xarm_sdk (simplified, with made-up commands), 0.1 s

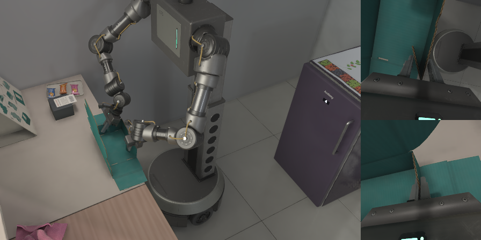R 457 -126 36, 58 -5 -81, -8 -100 0, 2. L 373 80 50, 6 -34 -94, -100 3 -8, 37. Base. Camera 854 1274 1457, -39 -61 -69, -86 51 3
right.set_servo_cartesian([457.3, -126.0, 36.4, -179.9, -35.9, -4.5])
right.set_gripper_position(16)
left.set_servo_cartesian([373.4, 79.8, 50.4, -175.4, -19.8, -93.3])
left.set_gripper_position(283)
base.move(0.0, 0.0, 0.0)

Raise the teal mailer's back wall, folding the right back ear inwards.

right.set_servo_cartesian([457.2, -124.8, 27.5, -179.6, -34.1, -3.9])
right.set_gripper_position(0)
left.set_servo_cartesian([384.9, 92.0, 86.9, -175.6, -20.1, -96.7])
left.set_gripper_position(306)
base.move(-0.1, 0.0, 0.0)
